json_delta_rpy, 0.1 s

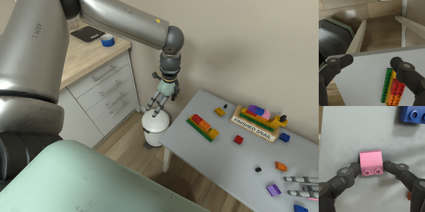R 409 -476 25, -1 4 -100, -19 98 4, 30, tips 0 -25 145, 23 99 133, 0 23 146, -23 101 131. L 512 168 118, 0 -1 -100, 91 -41 0, 53, tips 0 36 145, 23 -102 129, 0 -34 146, -23 -103 129. Base. Camera 122 30 626, 55 26 -80, 42 -91 0

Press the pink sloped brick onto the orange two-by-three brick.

{"right": {"position": {"x": 0.0, "y": 0.4, "z": 0.9}, "grip": 0.11, "thumb": {"thumb_x": 0.0, "thumb_y": 4.3, "thumb_z": -2.4}, "index": {"index_x": 0.0, "index_y": -1.0, "index_z": 0.9}, "middle": {"middle_x": 0.0, "middle_y": -7.8, "middle_z": -3.3}, "ring": {"ring_x": 0.0, "ring_y": -1.0, "ring_z": 0.4}}, "left": {"grip": 0.43}}
